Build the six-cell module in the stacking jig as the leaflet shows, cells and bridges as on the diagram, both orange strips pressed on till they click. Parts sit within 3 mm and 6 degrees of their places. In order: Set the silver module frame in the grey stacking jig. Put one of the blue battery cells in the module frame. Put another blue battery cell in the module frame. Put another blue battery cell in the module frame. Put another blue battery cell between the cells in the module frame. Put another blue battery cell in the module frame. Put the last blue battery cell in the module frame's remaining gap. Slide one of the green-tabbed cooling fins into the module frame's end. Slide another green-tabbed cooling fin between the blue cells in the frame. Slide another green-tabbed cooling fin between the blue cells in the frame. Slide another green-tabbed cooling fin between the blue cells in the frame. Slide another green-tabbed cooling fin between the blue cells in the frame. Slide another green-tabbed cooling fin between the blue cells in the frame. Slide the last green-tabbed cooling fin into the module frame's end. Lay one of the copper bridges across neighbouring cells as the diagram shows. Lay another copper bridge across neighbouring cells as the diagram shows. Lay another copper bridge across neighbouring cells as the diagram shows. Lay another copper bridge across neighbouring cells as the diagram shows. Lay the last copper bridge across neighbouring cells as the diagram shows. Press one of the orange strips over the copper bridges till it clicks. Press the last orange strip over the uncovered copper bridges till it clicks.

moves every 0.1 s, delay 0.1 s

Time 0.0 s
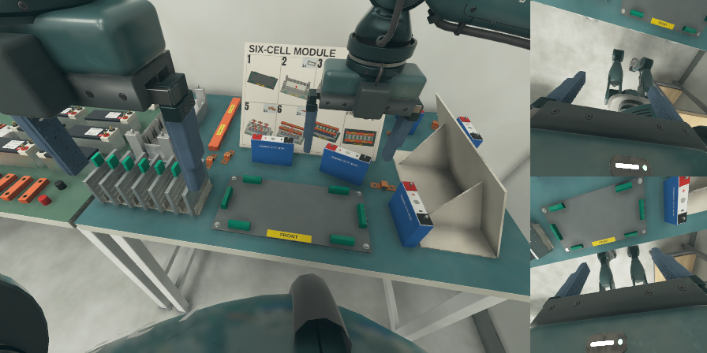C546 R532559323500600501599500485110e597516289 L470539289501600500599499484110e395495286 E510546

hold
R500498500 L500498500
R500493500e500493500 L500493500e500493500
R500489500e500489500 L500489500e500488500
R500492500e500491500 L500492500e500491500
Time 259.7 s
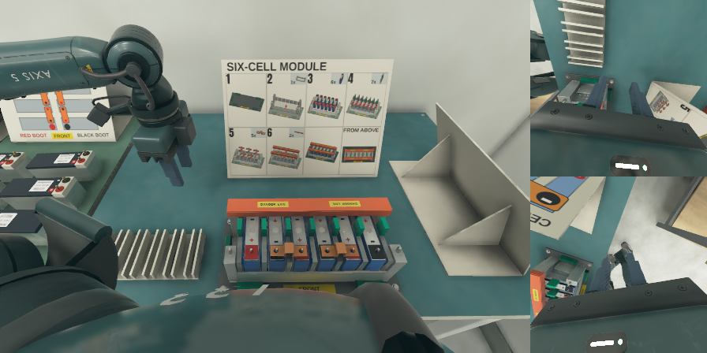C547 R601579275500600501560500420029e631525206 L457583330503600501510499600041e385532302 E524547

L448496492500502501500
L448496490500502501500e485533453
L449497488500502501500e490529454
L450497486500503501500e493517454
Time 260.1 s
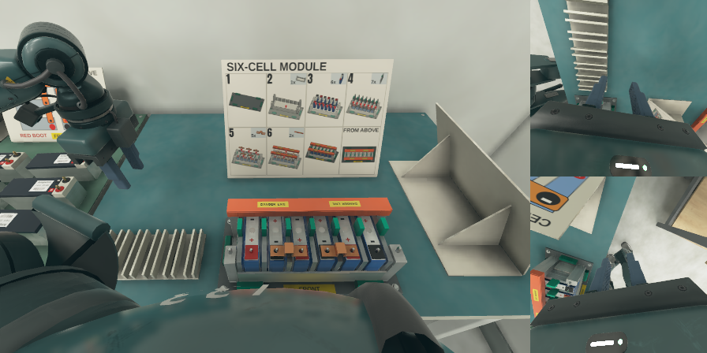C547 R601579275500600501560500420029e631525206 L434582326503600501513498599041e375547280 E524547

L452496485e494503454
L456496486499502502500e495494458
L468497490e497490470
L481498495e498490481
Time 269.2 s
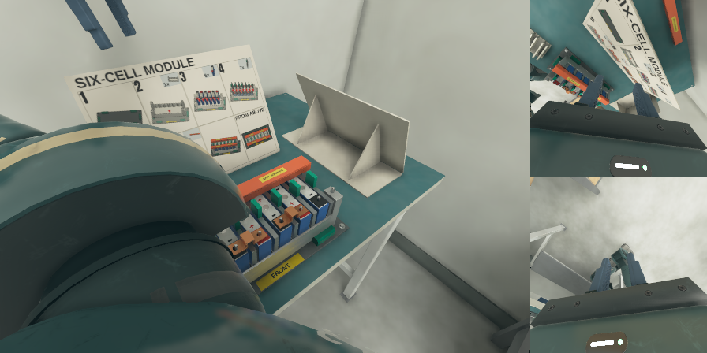C542 R609581215501600500511500401029e599527141 L435524367524597508520487597054e403508301 E555542

L463501539505477490500
L466503541506478491500
L471512539505481493500
L478523534505484495500
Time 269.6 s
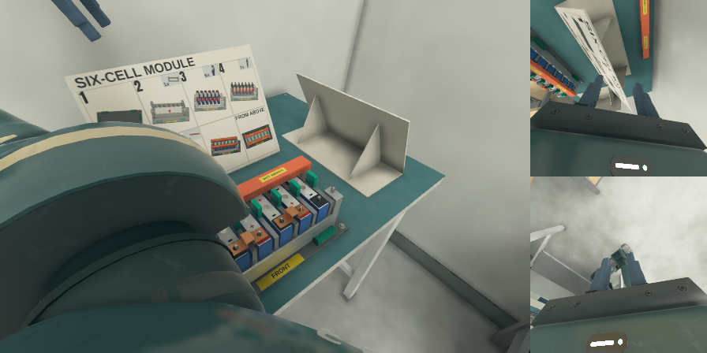C542 R609581215501600500511500401029e599527141 L418526386534591526482480596054e403512306 E555542

L485535527504487497500
L489545521503491498500
L493551519503493498500
L493552518503493498500
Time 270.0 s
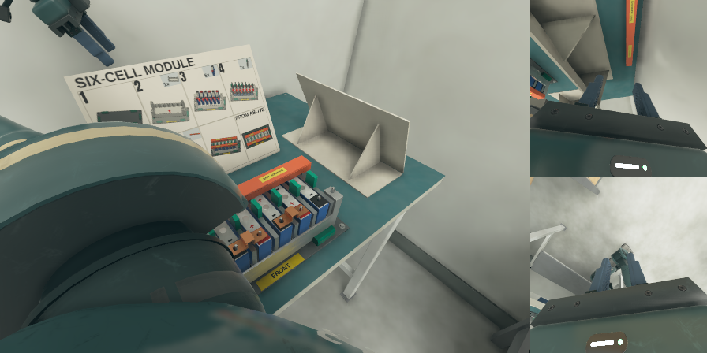C542 R609581215501600500511500401029e599527141 L413544397533587535466476591054e400522307 E555542

L493551517503493498500
L493550516503493498500
L493550516502493498500
L493551517502493498500
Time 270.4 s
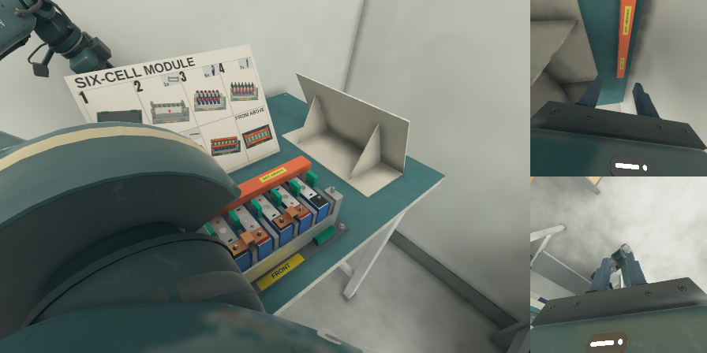C542 R609581215501600500511500401029e599527141 L410567404532585542455475586054e399531307 E555542

L493550517503494499500
L493547516503494499500
L494538512502495499500
L496529509502496499500
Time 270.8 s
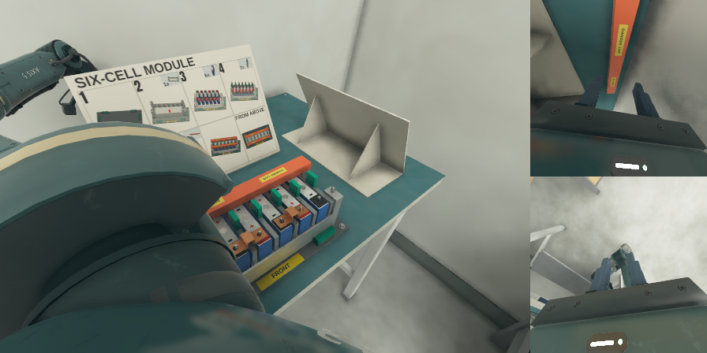C542 R609581215501600500511500401029e599527141 L407587411530582548447473580054e399538310 E555542

L498516505
L499506502500499500500
hold
hold
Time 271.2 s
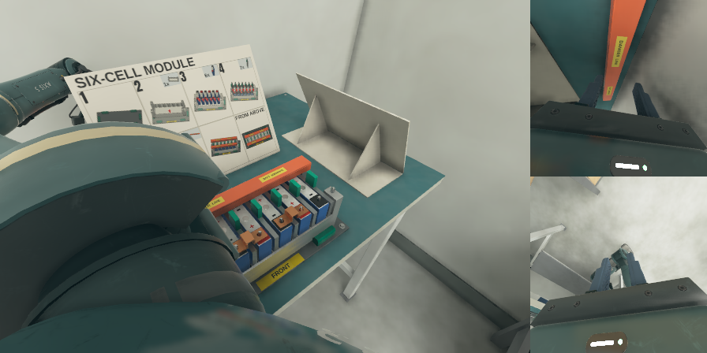C542 R609581215501600500511500401029e599527141 L406591413530582549445472579054e400540311 E555542

hold
L499502499
L499505499
L498510498500499500500e499506499
L497514498e500508498
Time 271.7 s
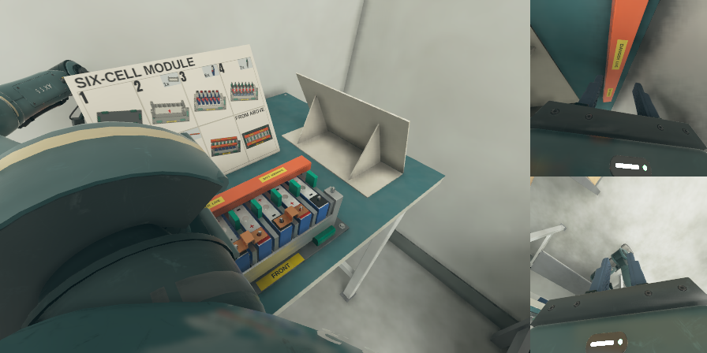C542 R609581215501600500511500401029e599527141 L406593412529582549445472579054e400541311 E555542

Re500499500 L498516499e500508499
L499517500
L500514499
L500508500
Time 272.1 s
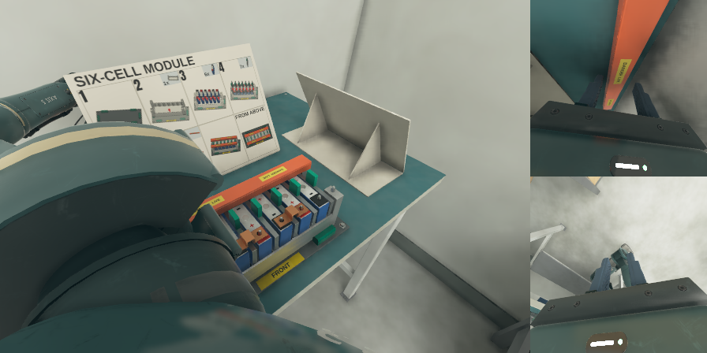C542 R609581215501600500511500401029e599527141 L405600412529582550444472578054e400544311 E555542

L500504500
hold
L500501500500500500460
L500501500500500500460
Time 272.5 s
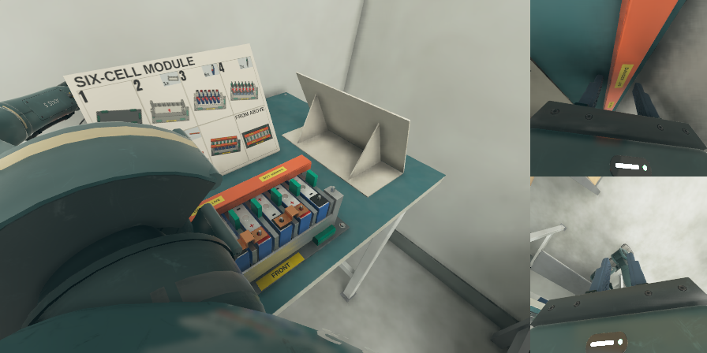C542 R609581215501600500511500401029e599527141 L405601412529582550444472578053e400544311 E555542

L500501500500500500460
L500500500500500500460
L500500500500500500466
hold
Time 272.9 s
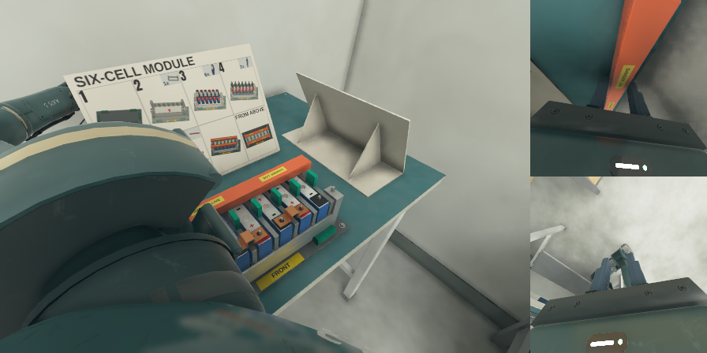C542 R609581215501600500511500401029e599527141 L405601412529582550444472578033e400544311 E555542

hold
hold
L500497500
L500493500
L500485500
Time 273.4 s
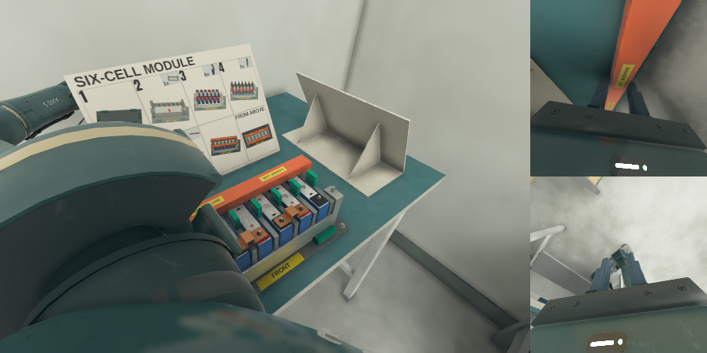C542 R609581215501600500511500401029e599527141 L405600412529582549444472578032e400543311 E555542

L501476500
L502466498500502500500
L503458496500504500500
L504453495501505500500e498489496
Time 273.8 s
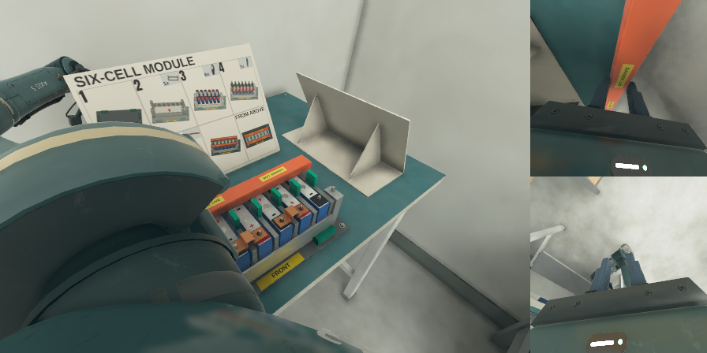C542 R609581215501600500511500401029e599527141 L406586411530582548447472580032e399538309 E555542

L504449495501506500500
L504448495501506500500
L506448494500506500500
L506448494500506500500
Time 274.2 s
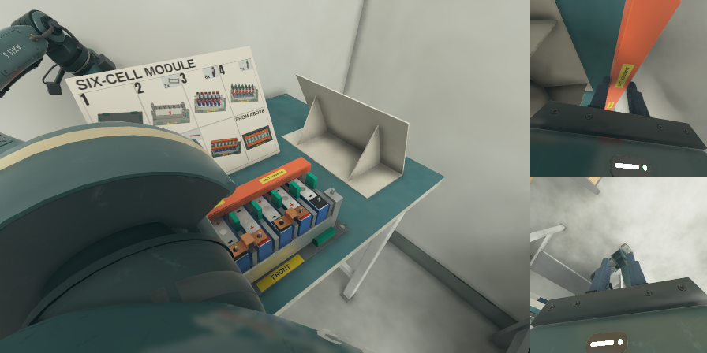C542 R609583215501600500511500401029e599527141 L408567408534582547454471584032e399534309 E555542

L505448495501506500500
L505448495501506500500
L506449494500507500500e511482512
L509453493500509501500
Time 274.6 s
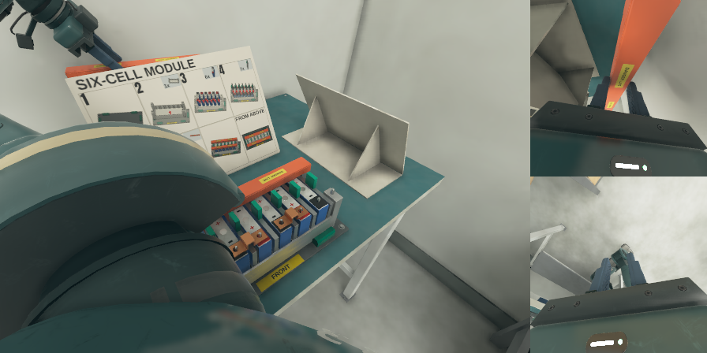C542 R609582215501600500511500401029e599527141 L410543406537582544462470588032e401525311 E555542

L514461493500512503500
L521471492501517505500
L529482490501522507500
L533489489501524509500
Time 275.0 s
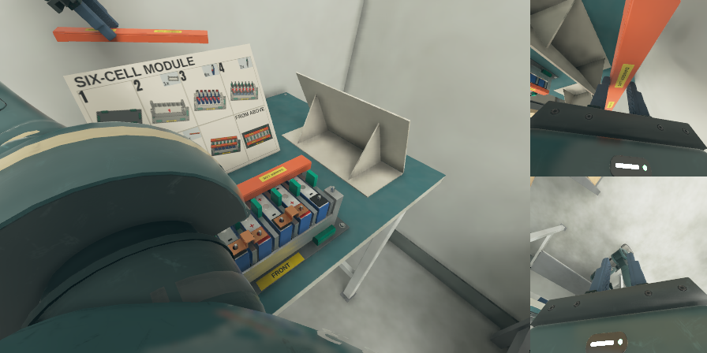C542 R609581215501600500511500401029e599527141 L419527401541585533490468594032e408515317 E555542

L535492489502526509500
L535492489503527509500
L535492489504526508500
L535492489505526508500e506490502
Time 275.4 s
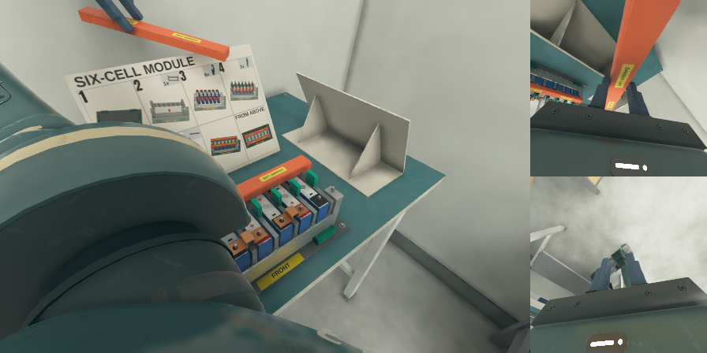C542 R609581215501600500511500401029e599527141 L435523396539590521532465588032e410512320 E555542

L536493489506527507500e506489501
L536495487505526505500e504492500
L535500484504524504500e502492497
L534507477502523502500e498498496
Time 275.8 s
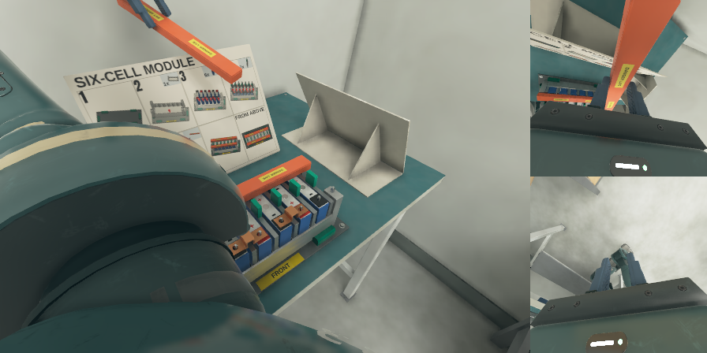C542 R609581215501600500511500401029e599527141 L451521390537592514567464565032e412507319 E555542

L534514470499522500500e495507498
L534518466497522500500
L534521464495521500500
L534521463495521500500
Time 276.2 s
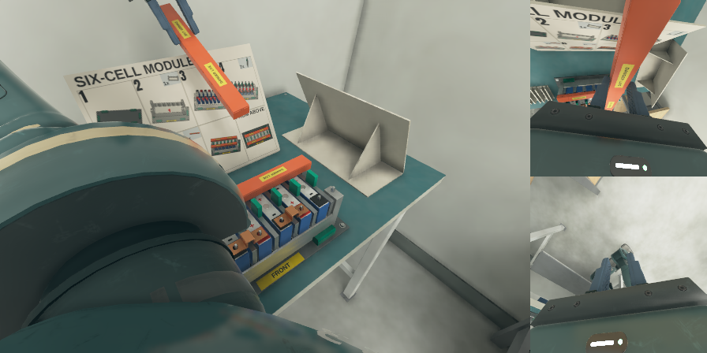C542 R609581215501600500511500401029e599527141 L464528378538593501584465542032e411510318 E555542

L533521463495521501500
L533522463495521501500
L533521464495520501500
L533521464495520502500e509507516
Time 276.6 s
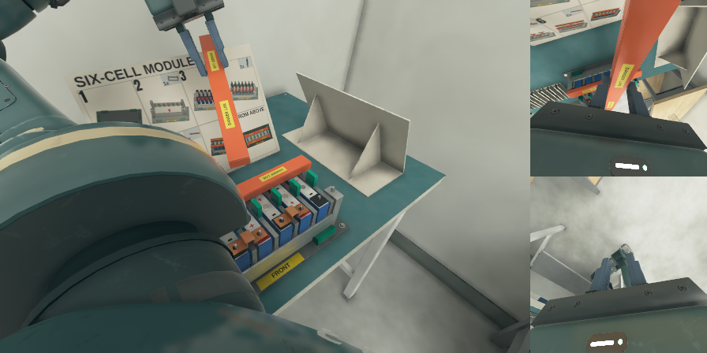C542 R609581215501600500511500401029e599527141 L481538359532593482594469512032e411516323 E555542

L533521463495521502500
L532521464496521502500
L531521465496521502500
L527521468495521503500e529536537
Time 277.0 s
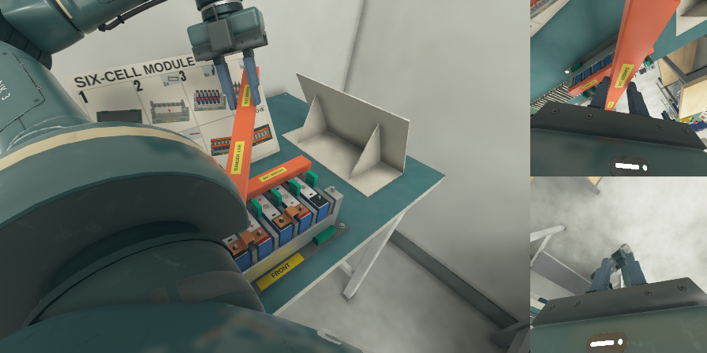C542 R609581215501600500511500401029e599527141 L495548343520593468595473483032e418522334 E555542

L523522470495521503500e540553542
L520522473494522504500e548561538
L518523473494524505500e548546528
L517524473495525506500e543523519
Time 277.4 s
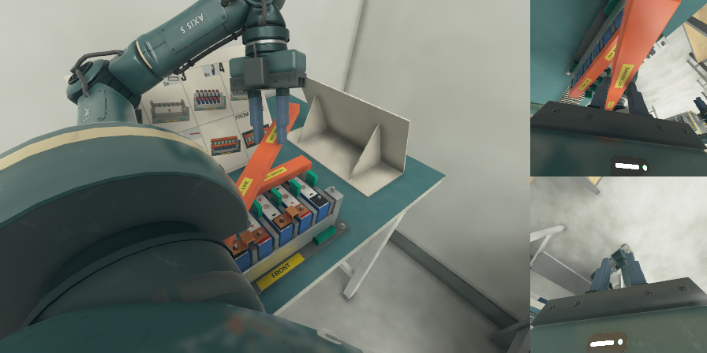C542 R609581215501600500511500401029e599527141 L504558330501590457585476453032e437544349 E555542

L517525471495527506500e540509515
L517525473495526507500e540505513
L513520478496521506500e534503509
L509514485497515504500e525501505
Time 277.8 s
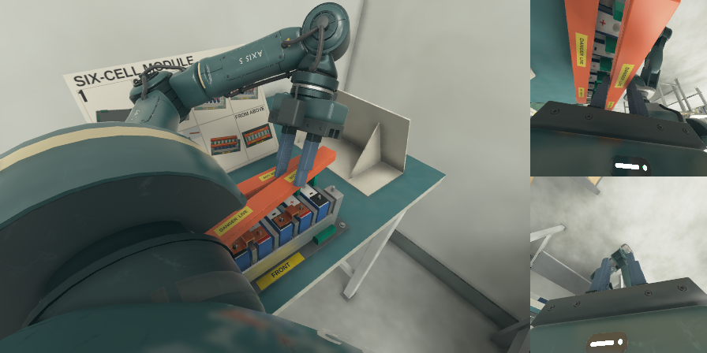C542 R609581215501600500511500401029e599527141 L511568319475586456563481425032e455547355 E555542

L505508492498508502500
L502503497
L500501499500500500500
hold
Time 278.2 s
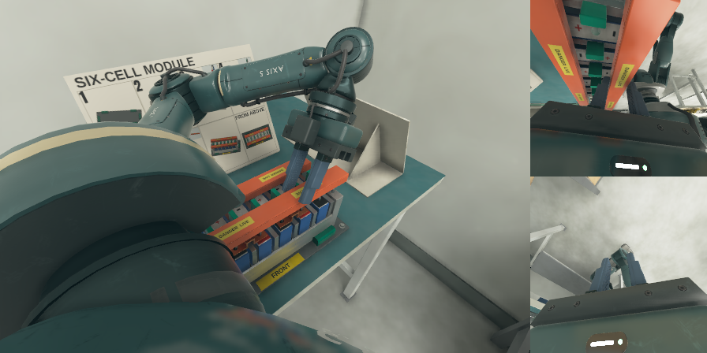C542 R609581215501600500511500401029e599527141 L512571316470585457558480421032e459548356 E555542

hold
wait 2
L499501499
L499502497e498496500
L498505496e496495500
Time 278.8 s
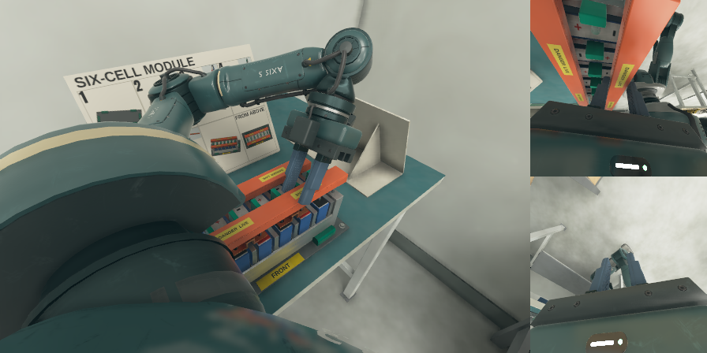C542 R609581215501600500511500401029e599527141 L512571316470585457558481421032e458547356 E555542

L498508496e495497500
L499510498e498500499
L499510499
L499510500
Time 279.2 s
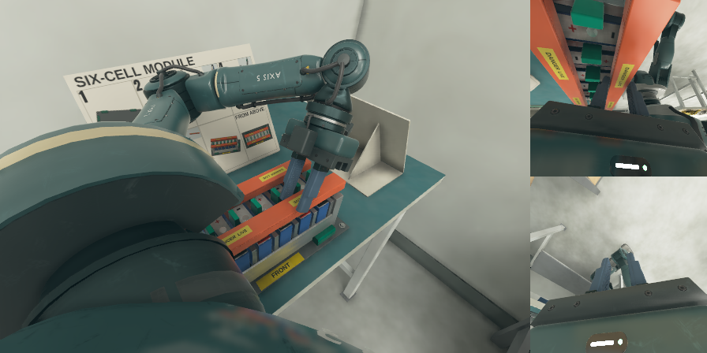C542 R609582215501600500511500401029e599527141 L511576315470585457558480421032e457547355 E555542

L500507500
L500503500
L500503500
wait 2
L500504500
L499506500
L499508499
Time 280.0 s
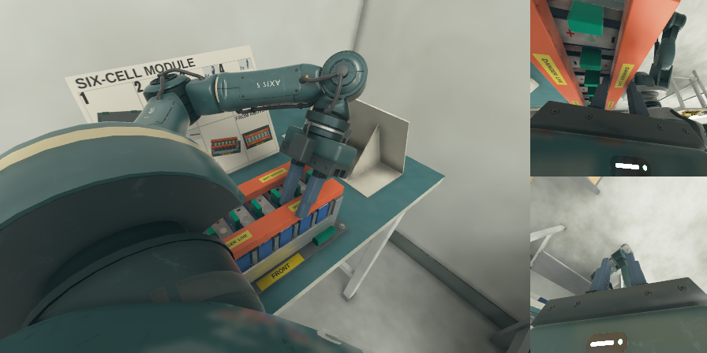C542 R609582215501600500511500401029e599527141 L511577315470585457558481421032e457548356 E555542

L499509498500500500500
L498510498
L498511498
L498510498
L498509498
L499506499
L499503500
L500499500
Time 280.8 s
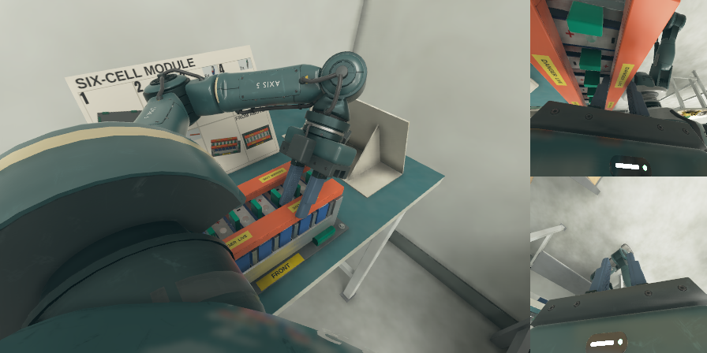C542 R609582215501600500511500401029e599527141 L511577315470585457558481421032e457548356 E555542

L500497501
L500496501
hold
hold
L500496501500500500510
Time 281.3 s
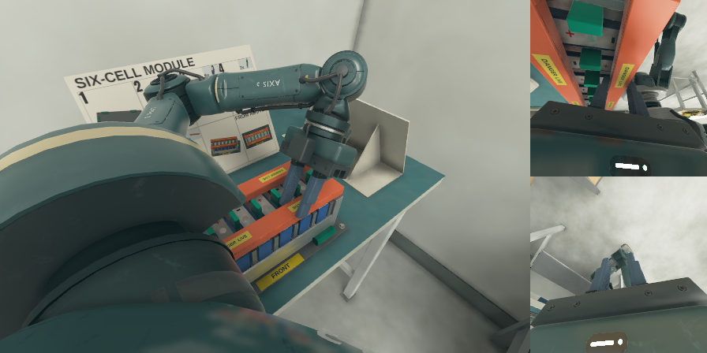C542 R609582215501600500511500401029e599527141 L511577314470585457558481421032e457548355 E555542

L500496501500500500509
hold
hold
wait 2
L500497500
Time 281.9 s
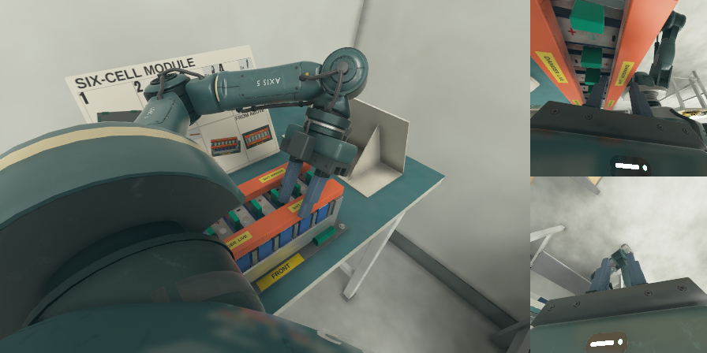C542 R609582215501600500511500401029e599527141 L511576315470585457558481421041e457548356 E555542

L500493500
L501488501501499499500
L503484503502497498500
L506484510506492496500
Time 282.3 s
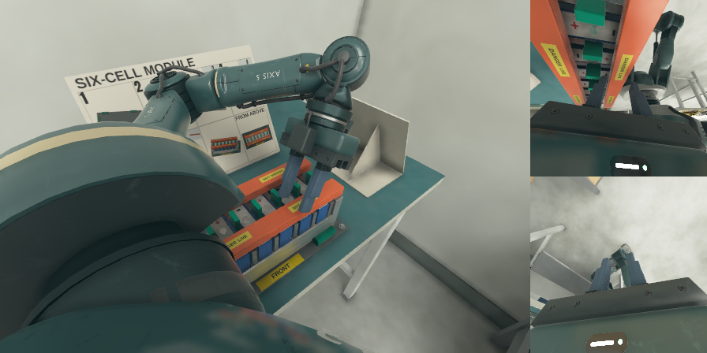C542 R609582215501600500511500401029e599527141 L512571315472586458560482422041e457546356 E555542

L510487516511487493500
L513490522515483492500
L514492526518480492500
L514493528520479493500
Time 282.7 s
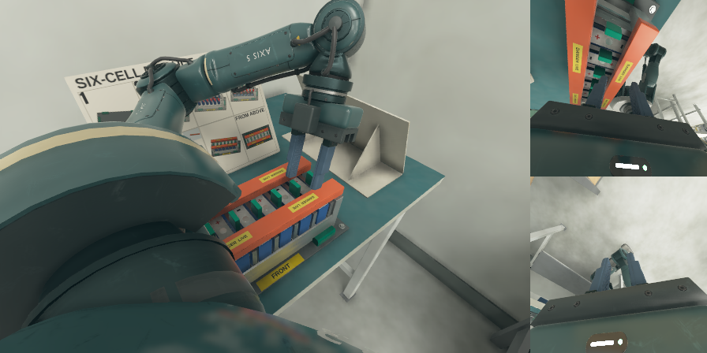C542 R609582215501600500511500401029e599527141 L516567323488595470574488433041e455544356 E555542

L513493527520480494500
L511494522516483496500e503493501
Re500500501 L508495517512488498500e502491500
L504497510507493499500e501493500
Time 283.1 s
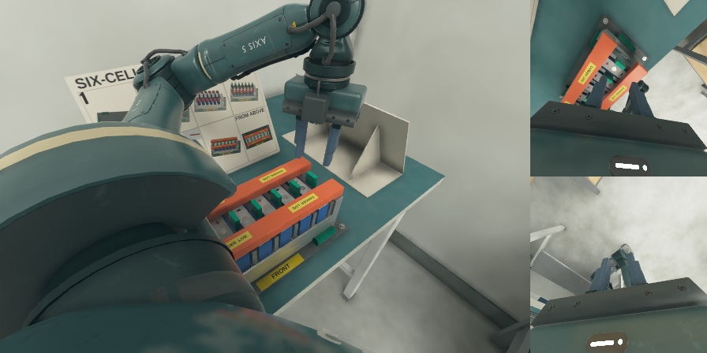C542 R609582215501600500511500401029e599527141 L522564334501600495589497455041e455541356 E555542

L501499504503497499500e500495499
hold
hold
hold
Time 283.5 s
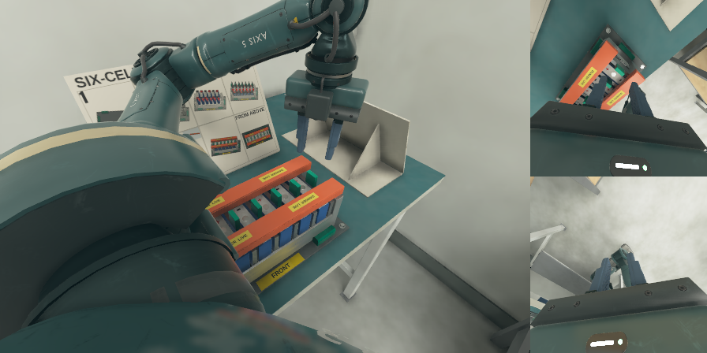C542 R609581215501600500511500401029e599527141 L522563336502600499591498459041e455538356 E555542

L504497495500500500530e504496501
L508492489e511488501
L514484480e520481502
L520477471e529473501
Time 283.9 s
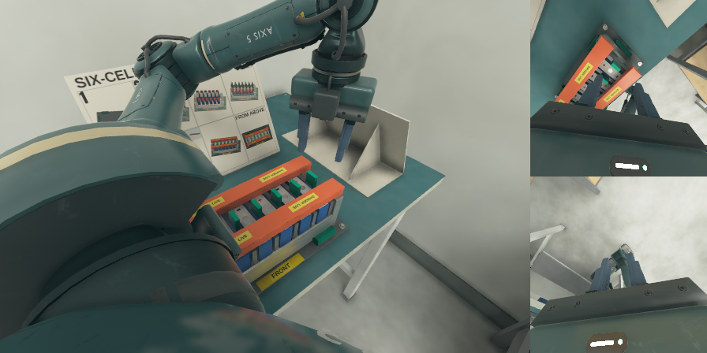C542 R609581215501600500511500401029e599527141 L525560332501600499591498459059e457535356 E555542

L524474466e533465498
L525473465e534460493
L521477471e530469492
L515483478e520478493
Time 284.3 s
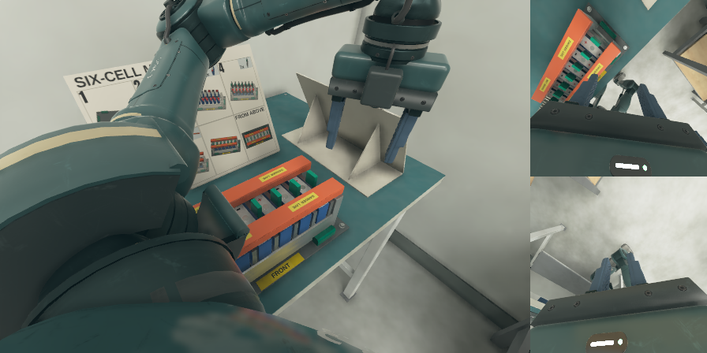C542 R609581215501600500511500401029e599527141 L535549318501600500591499459071e471521355 E555542

L508491488e508485495
L503496496e501491497
Le499497499
hold
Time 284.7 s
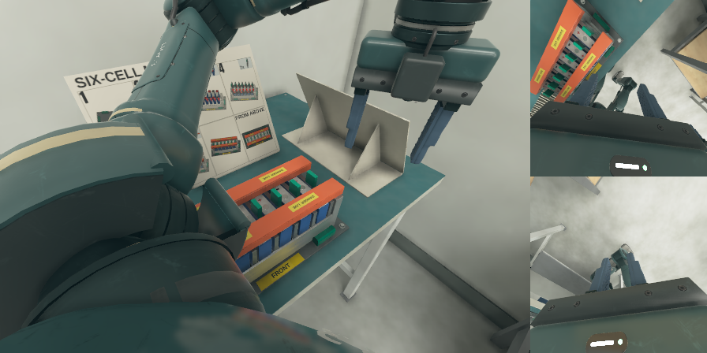C542 R609581215501600500511500401029e599527141 L538545313501600499591499459071e477513352 E555542

L500501500
hold
hold
hold
